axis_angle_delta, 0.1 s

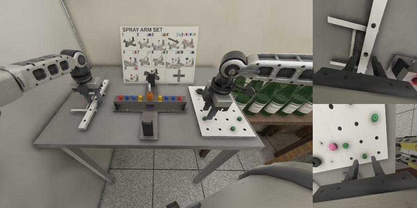R 329 -329 48, 1 1 -100, -93 36 0, 38. L 596 113 17, -1 1 -100, -36 -93 0, 42. Base. Head -20 46. Camera 114 -28 418, 65 -24 -72, -34 -94 0

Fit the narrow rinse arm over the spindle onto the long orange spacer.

right position: 0.1 -0.1 -2.6; rotation: -0.78 0.63 -0.04 0.3
left position: 0.1 0.0 -0.1
base: 0.0 0.0 0.0
